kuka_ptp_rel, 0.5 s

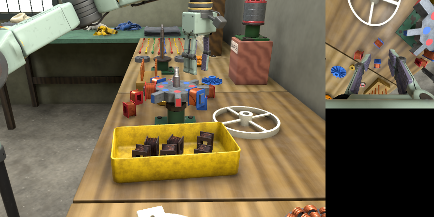R joints -73 106 78 83 75 103 32, 708 272 127, 0 0 -100, -71 -71 0, 46. Torso joints 561. Base. Camera 708 -534 328, -12 92 -38, 99 12 -1

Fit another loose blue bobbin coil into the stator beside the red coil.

PTP_REL {A1 -6.55, A2 -4.00, A3 2.01, A4 4.28, A5 3.24, A6 -2.98, A7 5.85}
